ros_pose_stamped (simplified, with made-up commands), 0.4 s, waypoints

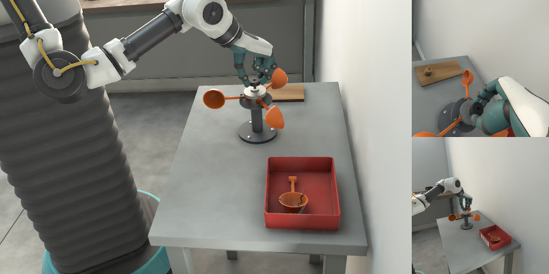R 471 -399 156, 0 0 -100, 100 0 0, 19, tips 15 29 124, 24 63 126, 6 63 125, -10 43 56, -22 42 51. Base. Camera 112 -1187 635, 22 78 -59, 93 -35 -13
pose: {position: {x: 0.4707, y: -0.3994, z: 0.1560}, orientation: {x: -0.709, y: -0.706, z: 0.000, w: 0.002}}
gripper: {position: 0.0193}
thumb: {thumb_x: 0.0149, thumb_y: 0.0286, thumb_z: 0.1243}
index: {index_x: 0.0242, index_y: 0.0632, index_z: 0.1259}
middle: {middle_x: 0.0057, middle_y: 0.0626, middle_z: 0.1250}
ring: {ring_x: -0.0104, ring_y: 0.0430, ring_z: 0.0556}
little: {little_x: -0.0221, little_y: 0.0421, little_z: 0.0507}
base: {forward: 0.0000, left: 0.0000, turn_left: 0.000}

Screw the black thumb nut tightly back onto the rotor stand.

pose: {position: {x: 0.4706, y: -0.3994, z: 0.1521}, orientation: {x: -0.708, y: -0.706, z: 0.000, w: 0.002}}
gripper: {position: 0.0044}
thumb: {thumb_x: 0.0168, thumb_y: 0.0419, thumb_z: 0.1208}
index: {index_x: 0.0232, index_y: 0.0550, index_z: 0.1238}
middle: {middle_x: 0.0056, middle_y: 0.0579, middle_z: 0.1231}
ring: {ring_x: -0.0106, ring_y: 0.0426, ring_z: 0.0557}
little: {little_x: -0.0214, little_y: 0.0413, little_z: 0.0514}
base: {forward: 0.0000, left: -0.0001, turn_left: 0.000}
